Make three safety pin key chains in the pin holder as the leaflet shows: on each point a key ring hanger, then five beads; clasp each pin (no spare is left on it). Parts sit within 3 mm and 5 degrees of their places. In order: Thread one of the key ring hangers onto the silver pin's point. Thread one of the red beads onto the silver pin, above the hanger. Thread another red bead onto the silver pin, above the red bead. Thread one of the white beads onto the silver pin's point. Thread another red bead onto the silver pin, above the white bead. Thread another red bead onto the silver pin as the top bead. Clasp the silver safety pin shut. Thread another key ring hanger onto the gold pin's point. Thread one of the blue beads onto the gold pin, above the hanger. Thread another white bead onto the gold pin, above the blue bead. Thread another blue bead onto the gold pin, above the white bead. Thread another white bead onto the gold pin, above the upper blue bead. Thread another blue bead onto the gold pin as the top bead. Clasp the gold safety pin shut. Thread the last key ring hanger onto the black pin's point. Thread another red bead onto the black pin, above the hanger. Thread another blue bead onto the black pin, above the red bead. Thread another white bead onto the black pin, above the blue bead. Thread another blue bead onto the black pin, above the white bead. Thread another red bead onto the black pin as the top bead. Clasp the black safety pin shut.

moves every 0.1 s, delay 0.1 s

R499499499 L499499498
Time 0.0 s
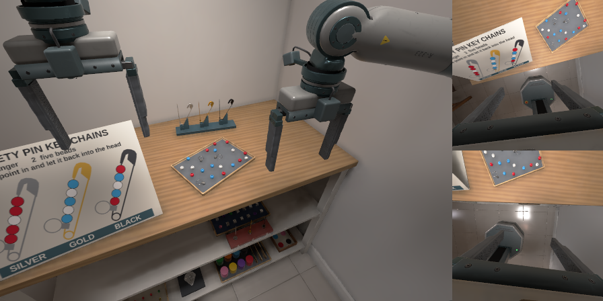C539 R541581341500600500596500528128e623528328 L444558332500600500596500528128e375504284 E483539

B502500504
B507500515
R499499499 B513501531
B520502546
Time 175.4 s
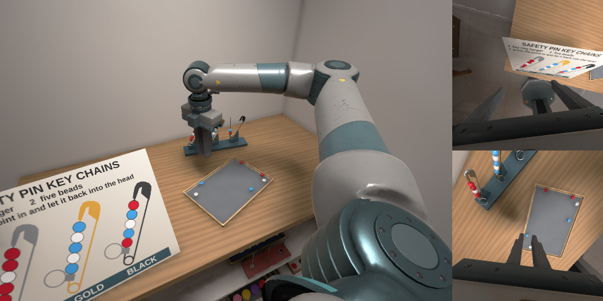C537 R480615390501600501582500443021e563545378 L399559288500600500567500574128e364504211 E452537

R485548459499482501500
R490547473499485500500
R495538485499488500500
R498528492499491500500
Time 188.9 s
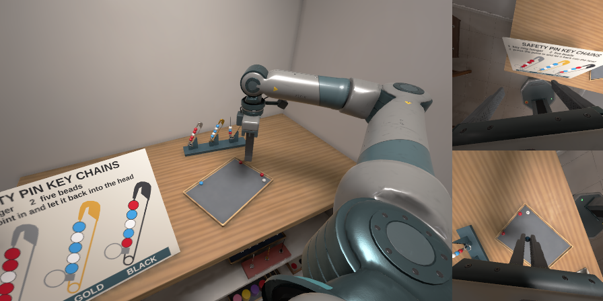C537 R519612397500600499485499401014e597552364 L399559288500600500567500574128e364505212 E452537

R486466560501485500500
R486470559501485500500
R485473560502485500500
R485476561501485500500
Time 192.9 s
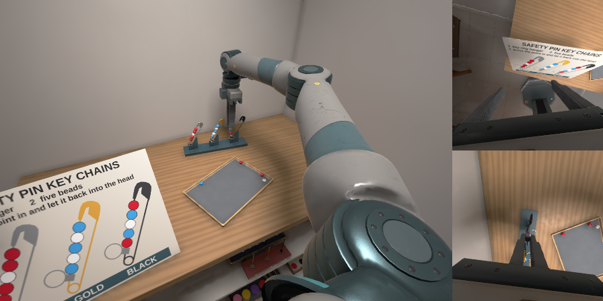C537 R505617453500600500528500404014e552548381 L399559288500600500567500574128e364505211 E452537

hold
R500498498
R500496498
R500489498
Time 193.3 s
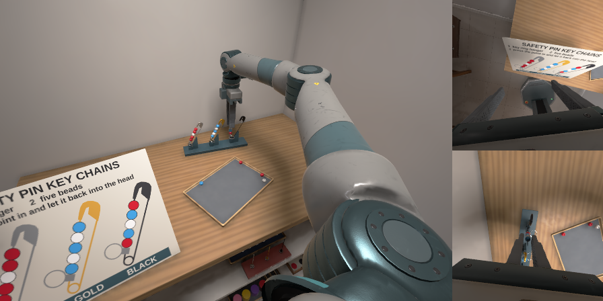C537 R505617453500600500528500404021e552548381 L399559288500600500567500574128e364505211 E452537

R501479498
R500466498
R501457496
R503458486500498500500
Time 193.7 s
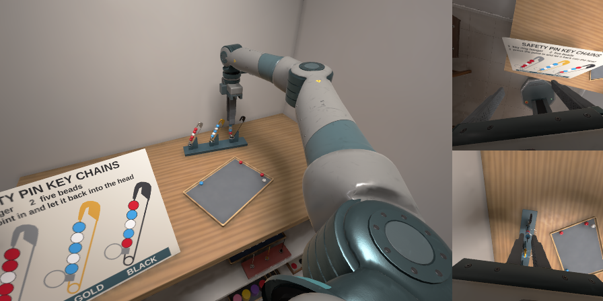C537 R505611453500600500528500404021e552546380 L399559288500600500567500574128e364505211 E452537

R506466474500496499500
R511487461500493499500e539495492
R513506453500490500500
R514522449499487500500
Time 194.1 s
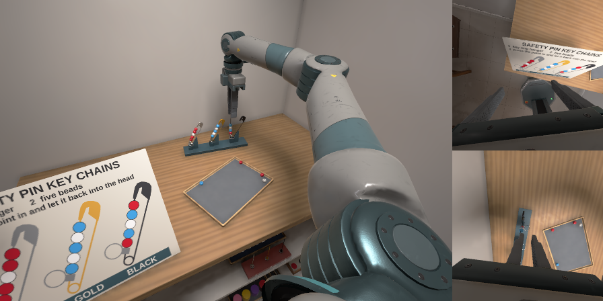C537 R508602443500600501534501406021e563542378 L399559288500600500567500574128e364505211 E452537

R514531448499484500500
R512536450499482500500
R512540452499481500500
R510544457499480501500
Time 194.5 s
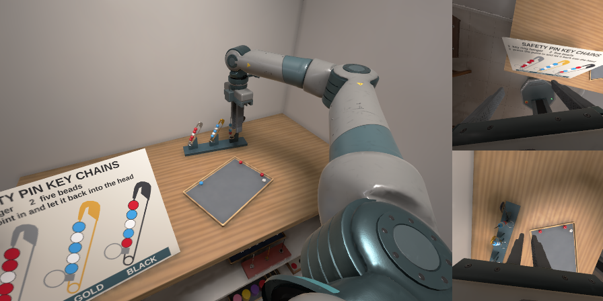C537 R511611430501600501548501412021e575546375 L399559288500600500568500574128e364505211 E452537

R510547463499481500500
R507549472499482500500
R505547481499485500500
R502538489499488501500
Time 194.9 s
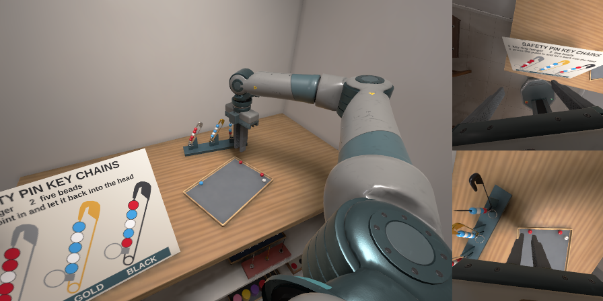C537 R514629418501600501567500425021e584552371 L399559288500600500567500574128e364505211 E452537

R502528494499492501500
R501517497
R501509498500498500500
hold
